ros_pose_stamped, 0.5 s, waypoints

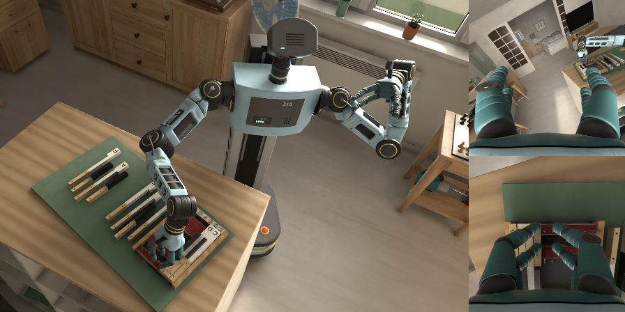R 602 -390 72, 26 -25 -93, -70 -72 0, 16, tips 19 -16 131, 19 16 131, -19 16 131, -19 -16 131. L 278 258 440, 74 -67 -8, -63 -65 -42, 112, tips 19 66 131, 19 -66 131, -19 -66 131, -19 66 131. Base. Camera 1108 -341 1184, -63 14 -76, 8 99 12
right_pose: {position: {x: 0.6019, y: -0.3897, z: 0.0717}, orientation: {x: 0.911, y: -0.369, z: 0.169, w: 0.068}}
right_gripper: {position: 0.0162}
right_thumb: {thumb_x: 0.0189, thumb_y: -0.0163, thumb_z: 0.1309}
right_index: {index_x: 0.0186, index_y: 0.0162, index_z: 0.1307}
right_middle: {middle_x: -0.0186, middle_y: 0.0162, middle_z: 0.1309}
right_ring: {ring_x: -0.0186, ring_y: -0.0162, ring_z: 0.1307}
left_pose: {position: {x: 0.2783, y: 0.2582, z: 0.4397}, orientation: {x: 0.613, y: -0.405, z: 0.671, w: 0.099}}
left_gripper: {position: 0.1117}
left_thumb: {thumb_x: 0.0186, thumb_y: 0.0661, thumb_z: 0.1310}
left_index: {index_x: 0.0186, index_y: -0.0662, index_z: 0.1310}
left_middle: {middle_x: -0.0186, middle_y: -0.0662, middle_z: 0.1310}
left_ring: {ring_x: -0.0186, ring_y: 0.0662, ring_z: 0.1310}
base: {forward: 0.0000, left: 0.0000, turn_left: 0.000}

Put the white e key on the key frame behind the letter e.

right_pose: {position: {x: 0.5649, y: -0.4198, z: 0.0986}, orientation: {x: 0.885, y: -0.358, z: 0.275, w: 0.113}}
right_gripper: {position: 0.0163}
right_thumb: {thumb_x: 0.0190, thumb_y: -0.0155, thumb_z: 0.1305}
right_index: {index_x: 0.0186, index_y: 0.0156, index_z: 0.1306}
right_middle: {middle_x: -0.0186, middle_y: 0.0165, middle_z: 0.1309}
right_ring: {ring_x: -0.0186, ring_y: -0.0165, ring_z: 0.1305}
left_pose: {position: {x: 0.2788, y: 0.2578, z: 0.4397}, orientation: {x: 0.613, y: -0.405, z: 0.671, w: 0.099}}
